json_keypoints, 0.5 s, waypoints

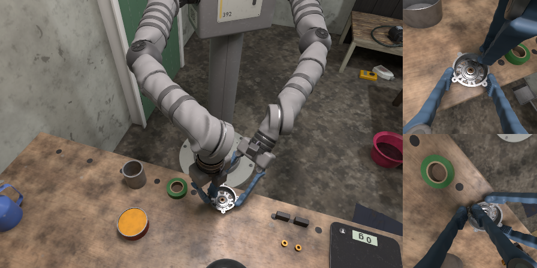R 692 -316 44, 1 0 -100, -36 93 -1, 11. L 692 -253 23, 32 -65 -69, -90 -44 0, 67. Camera 1021 -443 727, -61 19 -77, 30 95 0
{"right": {"points": [691.2, -315.4, 163.7, 697.4, -330.5, 43.8, 686.3, -301.5, 43.6]}, "left": {"points": [653.2, -175.9, 106.1, 652.7, -272.7, 22.8, 731.0, -234.0, 23.2]}}

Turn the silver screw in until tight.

{"right": {"points": [691.4, -316.2, 163.4, 707.3, -316.6, 43.5, 676.3, -315.6, 43.4]}, "left": {"points": [653.5, -175.6, 105.6, 657.3, -270.4, 22.5, 727.0, -235.8, 22.7]}}
